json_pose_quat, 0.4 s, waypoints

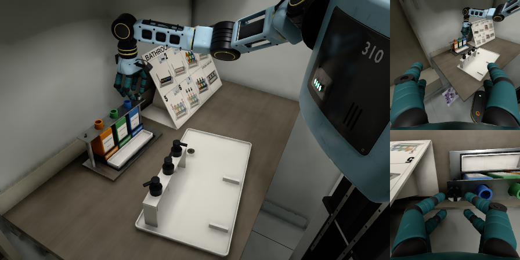R 509 -485 1019, 0 0 -100, 56 83 0, 34, tips 18 -25 131, 19 25 131, -19 25 131, -19 -24 131. L 326 283 1238, 37 -85 -37, -93 -37 -8, 112, tips 19 66 131, 19 -66 131, -19 -66 131, -19 66 131. Base. Camera 374 332 1506, -9 -77 -63, -100 7 5
{"right": {"position": [0.509, -0.485, 1.019], "rotation": [0.002, -0.293, -0.956, 0.001], "gripper": 0.034, "thumb": [0.018, -0.025, 0.131], "index": [0.019, 0.025, 0.131], "middle": [-0.019, 0.025, 0.131], "ring": [-0.019, -0.024, 0.131]}, "left": {"position": [0.326, 0.283, 1.238], "rotation": [0.288, 0.672, -0.481, 0.484], "gripper": 0.112, "thumb": [0.019, 0.066, 0.131], "index": [0.019, -0.066, 0.131], "middle": [-0.019, -0.066, 0.131], "ring": [-0.019, 0.066, 0.131]}, "base": [0.000, 0.000, 0.000]}

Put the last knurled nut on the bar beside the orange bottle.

{"right": {"position": [0.485, -0.446, 1.042], "rotation": [-0.103, -0.203, -0.974, 0.019], "gripper": 0.042, "thumb": [0.018, -0.029, 0.131], "index": [0.019, 0.029, 0.131], "middle": [-0.019, 0.029, 0.131], "ring": [-0.019, -0.029, 0.131]}}
